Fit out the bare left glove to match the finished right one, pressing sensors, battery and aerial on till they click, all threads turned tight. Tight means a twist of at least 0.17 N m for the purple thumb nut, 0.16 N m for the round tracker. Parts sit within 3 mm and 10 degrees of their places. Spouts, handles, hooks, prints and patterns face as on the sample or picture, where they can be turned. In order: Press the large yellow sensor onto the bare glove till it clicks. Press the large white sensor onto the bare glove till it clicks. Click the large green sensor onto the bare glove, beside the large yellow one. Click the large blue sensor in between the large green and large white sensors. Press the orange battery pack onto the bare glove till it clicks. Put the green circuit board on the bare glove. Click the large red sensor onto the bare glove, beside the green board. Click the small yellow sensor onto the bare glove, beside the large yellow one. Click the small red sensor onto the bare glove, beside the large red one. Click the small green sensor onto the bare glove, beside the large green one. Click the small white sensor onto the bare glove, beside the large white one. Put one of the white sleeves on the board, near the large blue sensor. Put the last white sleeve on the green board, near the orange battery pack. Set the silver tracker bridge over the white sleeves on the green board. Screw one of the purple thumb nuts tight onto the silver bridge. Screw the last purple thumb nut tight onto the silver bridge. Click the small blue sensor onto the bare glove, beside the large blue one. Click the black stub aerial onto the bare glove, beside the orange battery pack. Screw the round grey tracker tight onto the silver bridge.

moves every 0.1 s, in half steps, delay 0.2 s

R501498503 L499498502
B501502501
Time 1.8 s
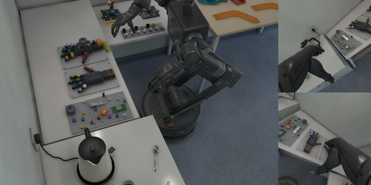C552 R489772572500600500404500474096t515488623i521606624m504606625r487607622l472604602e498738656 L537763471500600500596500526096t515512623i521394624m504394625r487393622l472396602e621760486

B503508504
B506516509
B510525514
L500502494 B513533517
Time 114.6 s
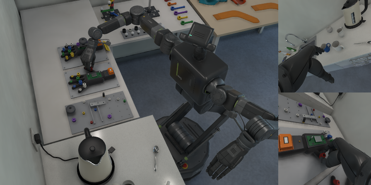C552 R436837563499600495458495409006t515532624i516561625m506544571r491540562l479539556e508784632 L590763370500600500583500556096t515512623i521394624m504394625r487393622l472396602e666761410

Rm500500497r500500497l500500498
Ri502490497
Ri502488496m500500497r499501497l500501498
hold
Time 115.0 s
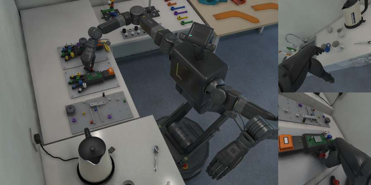C552 R436836563499600495458495409006t515532624i516561625m506544567r491540559l479540553e508784632 L590763370500600500583500556096t515512623i521394624m504394625r487393622l472396602e666761410

Rm500500497l500501498
hold
R500498500t500505499i501494498m500500499l500501500
R500500500t499500500i501500500m500500502l500500501
R500502500t500499500i500501500m500500502
R500500500t500498500i499501500m500500501
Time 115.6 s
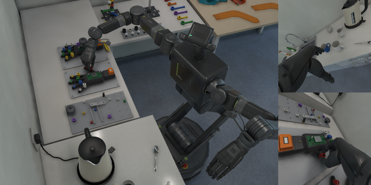C552 R436836563499600495458495409007t515531624i516562626m506544565r490541557l478541552e508784632 L590763370500600500583500556096t515512623i521394624m504394625r487393622l472396602e666761410

R500492500t500498500i499502500
R498480499t500497500i500502500
R499462491t500498500i500503500
R499444474t500498500i500504500m500500502r500500503l501498503
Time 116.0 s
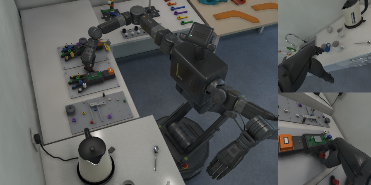C552 R436835564499600495458495409011t515529624i515564626m506544566r490541557l478541552e508784632 L590763370500600500583500556096t515512623i521394624m504394625r487393622l472396602e666761410

R497442445502498501500r500499504l500499503
R497458413m500498505r500501505l501498503
R494480391500496500500r500500505l501499503
R495494383t500499501m500499504r500500504
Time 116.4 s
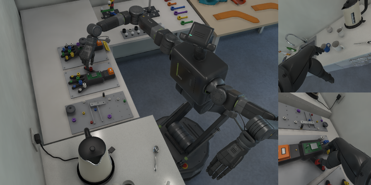C552 R435825554498600495459495409014t515527624i515568626m506543568r490540561l478539555e503783628 L590763370500600500583500556096t515512623i521394624m504394625r487393622l472396602e666761410

R495498385500498500500l500500502e441478441
R496498385500498500500t500499500m500501502r500500502e442474433
R496498385500496500500l500500501
R497500383m500501502l501500501
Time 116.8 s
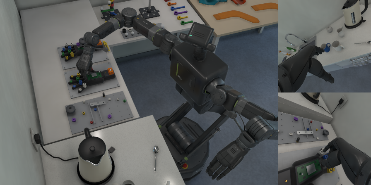C552 R434824531499600496460495408015t515526625i515568626m506542572r490540565l478538558e491778616 L590763370500600500583500556096t515512623i521394624m504394625r487393622l472396602e666761410

R496500385499498502500
R495500385499498502500l500501501
R496506387
R496514387500496500500e465488406
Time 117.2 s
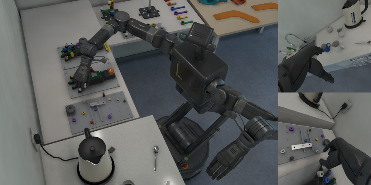C552 R434825508499600496462495407015t515526624i515568626m507543574r490540566l479539559e481776600 L590763370500600500583500556096t515512623i521394624m504394625r487393622l472396602e666761410

R497528396
R497544411497496501500
R499560440
R499560468497498501500
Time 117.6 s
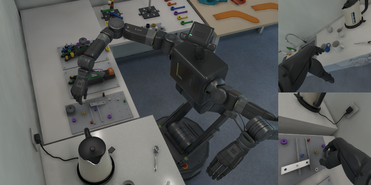C552 R433830487499600496465496407015t515526624i515568626m507543574r490540566l478539560e475775582 L590763369500600500583500556096t515512623i521394624m504394625r487393622l472396602e666761410

R499550491
R500538500500498500500
R500522504
hold
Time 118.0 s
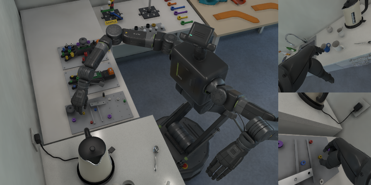C552 R433840483499600495466495406015t515526624i515568626m507543574r490540566l478539560e474780577 L590763369500600500583500556096t515512623i521394624m504394625r487393622l472396602e666761410

hold
R499498502
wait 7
R500496504
hold
hold
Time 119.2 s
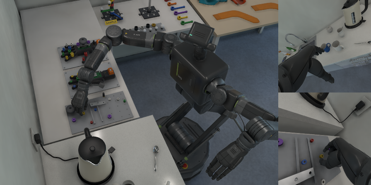C552 R433842483499600495466495406015t515526624i515568626m507543574r490540566l478539560e474781577 L590763369500600500583500556096t515512623i521394624m504394625r487393622l472396602e666761410

hold
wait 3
R499506502499500502500
R500514500
R500518500
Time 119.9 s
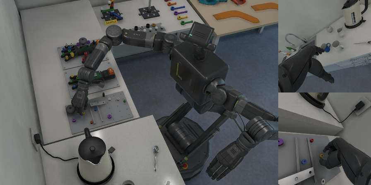C552 R433842483499600495466495406015t515526624i515568626m507543574r490540566l478539560e474781577 L590763369500600500583500556096t515512623i521394624m504394625r487393622l472396602e666761410

R499512502
R499506504
hold
hold
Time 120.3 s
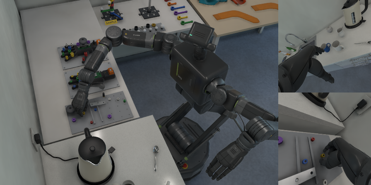C552 R433845483498600495466495406015t515526624i515568626m507543574r490540566l478539560e474782577 L590763369500600500583500556096t515512623i521394624m504394625r487393622l472396602e666761410

hold
Rt500504500i500494499
hold
Rt500504500i500495500
Rt500504500i500497500
Ri500496500
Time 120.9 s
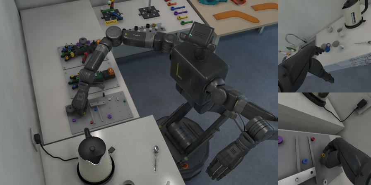C552 R433845483498600495466495406010t515529624i516563625m507543574r490540566l478539560e474783577 L590763369500600500583500556096t515512623i521394624m504394625r487393622l472396602e666761410

Rt500504500i500495500
Rt500504500
Rt500502500
Rt500503499i500496499r500500499
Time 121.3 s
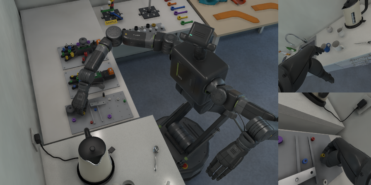C552 R433845483498600495466495406004t515533624i516559626m507543574r490540566l478539560e474783577 L590763369500600500583500556096t515512623i521394624m504394625r487393622l472396602e666761410

Rt501507498i502492497m500500497r500500497l501500498
Rt501511497i502489496
Rm500500497r500500497l501500497
R499490502t501512496i501490496m500500497r500500497e500488500
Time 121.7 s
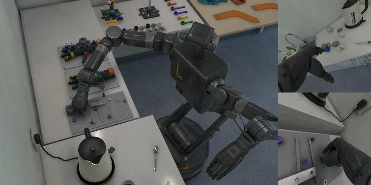C552 R433845483498600495466495406002t515533624i516558625m507543573r490540564l479539558e474782577 L590763369500600500583500556096t515512623i521394624m504394625r487393622l472396602e666761410

R499476502m500500497r500500497l501500498
R495456513i502490497m500500497r500500497l500500498
R489438534500498500500
R478436564i502489496m500500497r500501497l500500498
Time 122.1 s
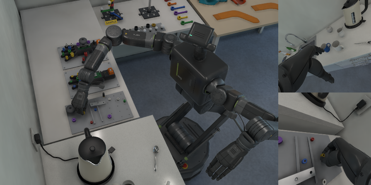C552 R433842483498600495466495406002t515534624i516558625m507544569r490540561l479539556e474780578 L590763369500600500583500556096t515512623i521394624m504394625r487393622l472396602e666761410

R469450589500496500500
R461472609500496500500t501510497m500500497r500501498l500501498e521500570
R458486617e520506565
R456494616500496500500m500501498r500501498e522506560
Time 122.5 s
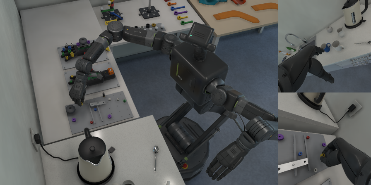C552 R428831496498600495468495405002t515534624i516558625m507544566r490541558l479540553e477778589 L590763369500600500583500556096t515512623i521394624m504394625r487393622l472396602e666761410

R456498616m500501498l500501499
R456498616500496500500
R458500617r499501499l500501499
R457500612500496500500
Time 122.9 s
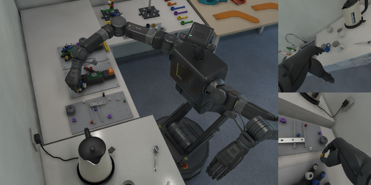C552 R419830519498600495470494405002t515534624i516558625m507545563r490542556l478541552e481780600 L590763370500600500583500556096t515512623i521394624m504394625r487393622l472396602e666761410

R460502607
R464504595500496500500
R471514577e499502502
R481520550500496500500
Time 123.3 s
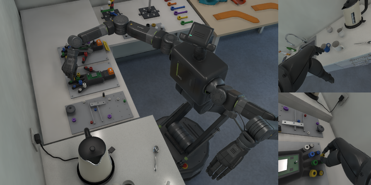C552 R411831541498600494472494404002t515534624i516558625m507545563r490543556l478542551e483783604 L590763370500600500583500556096t515512623i521394624m504394625r487393622l472396602e666761410

R491522524
R496520509
hold
hold
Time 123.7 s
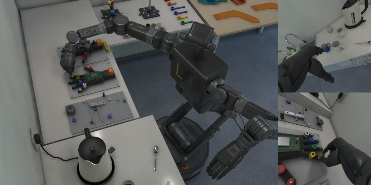C552 R408835550498600494474494404002t515534624i516558625m507545563r490543556l478542551e483784604 L590763370500600500583500556096t515512623i521394624m504394625r487393622l472396602e666761410

hold
hold
hold
R501498498
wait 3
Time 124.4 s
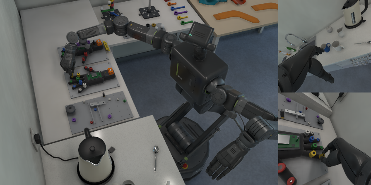C552 R407835550498600494474494404002t515534624i516558625m507545563r490543556l478542551e483784604 L590763370500600500583500556096t515512623i521394624m504394625r487393622l472396602e666761410

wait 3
R502504501
R500508500
R500512500
R500510500
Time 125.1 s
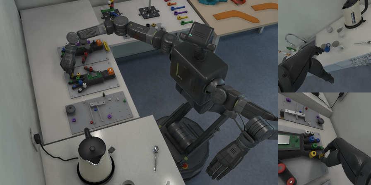C552 R408836550498600494474494404002t515534624i516558625m507545563r490543556l478542551e483784604 L590763370500600500583500556096t515512623i521394624m504394625r487393622l472396602e666761410

hold
R502502501
Rt502511497
hold
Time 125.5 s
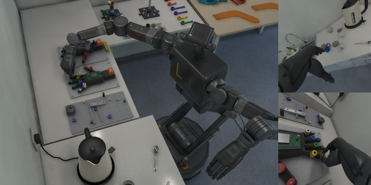C552 R408838550498600494474494404002t515534624i516558625m507545563r490543556l478542551e483785604 L590763370500600500583500556096t515512623i521394624m504394625r487393622l472396602e666761410

hold
R500500500t501506499i500495499
R500498500t499500500i500500501
R500496500t500499500i500501500
R500492500t500498499i500501499
R500486500t500498500i500502499
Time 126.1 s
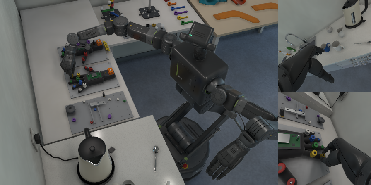C552 R408837550498600494474494404004t515533624i516559626m507545563r490543556l478542551e483785604 L590763370500600500583500556096t515512623i521394624m504394625r487393622l472396602e666761410

R500480500t500497500i500503500
Rt500498500m500500501
Ri499502500m500500502r500497503l500500503
Ri499502500m500499507r500498506l501498505
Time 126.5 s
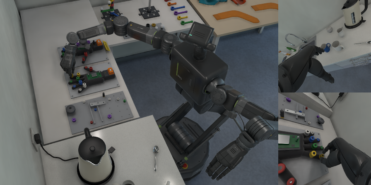C552 R407835550498600494474494404008t515530624i516562625m507545563r490543556l478542551e483784604 L590763370500600500583500556096t515512623i521394624m504394625r487393622l472396602e666761410

Rm500499505r500499504l500499503
Rm500498505r500500506l501498504
R500498500t500504500i500495500m499500506r500500506l501499505
Rl501499504
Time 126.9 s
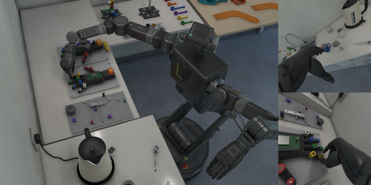C552 R407835550498600494474494404009t515530624i515564625m507543568r490540561l478540555e483784604 L590763370500600500583500556096t515512623i521394624m504394625r487393622l472396602e666761410

Ri501495500
Rt500503500i501495500
Ri501495500
Rt500503500i500495500
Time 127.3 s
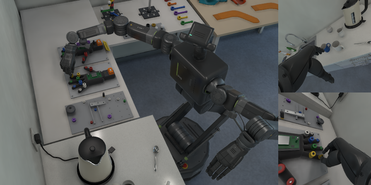C552 R407835550498600494474494404003t515534624i516559626m506544574r490540566l479539560e483784604 L590763370500600500583500556096t515512623i521394624m504394625r487393622l472396602e666761410

Rt500503501i500495500
Rt500503501i500496500
Rt500504500
Rt500505499
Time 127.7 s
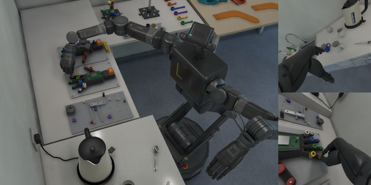C552 R407835550498600494474494404000t515537625i516553626m506544574r490540566l479539560e483784604 L590763370500600500583500556096t515512623i521394624m504394625r487393622l472396602e666761410

Rt500506498i501494498r500500499l500500499
Rt501510497i502489497m500500497r500500497l500500498
Rt501512496i502487495l501500497
Rm500500497r500500497
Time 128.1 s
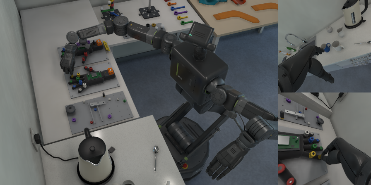C552 R407835550498600494474494404000t515540624i517551625m506544573r490540565l478539559e483784604 L590763370500600500583500556096t515512623i521394624m504394625r487393622l472396602e666761410

R500504500t500506499i500498500m500500497r500500497l501501497
R500510500r500501498l500501498
R500520500t501505499i500501500m501500500r500501500l500500501
R499530502i500499500m500500503r500500503
